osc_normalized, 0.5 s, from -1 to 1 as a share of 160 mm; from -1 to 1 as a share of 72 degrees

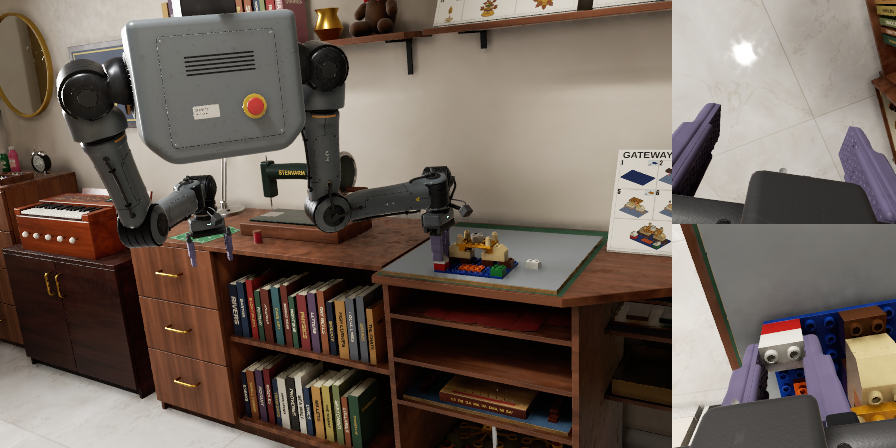R 146 -578 818, 0 0 -100, 59 -81 0, 30. L 463 -11 839, 0 0 -100, 0 -100 0, 94. Base. Camera -1371 257 1367, 91 -33 -25, -36 -93 -9

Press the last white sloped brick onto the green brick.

[-0.001, 0.000, 0.015, 0.000, 0.000, 0.000, 0.03, 0.000, 0.000, 0.000, 0.000, 0.000, 0.000, -1.00, 0.000, 0.000, 0.000]
